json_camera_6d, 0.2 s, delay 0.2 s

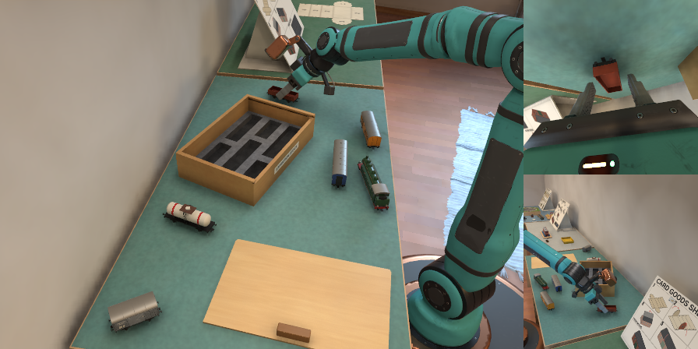R 74 -256 1347, -55 38 74, -52 54 -66, 58. Camera 684, 1 -78 -63
{"arm": {"position": [0.074, -0.256, 1.347], "rotation": [0.655, 0.750, 0.097, -0.518, 0.538, -0.665], "gripper": 0.058}}

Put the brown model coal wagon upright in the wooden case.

{"arm": {"position": [0.074, -0.255, 1.347], "rotation": [0.654, 0.750, 0.098, -0.518, 0.538, -0.665], "gripper": 0.023}}
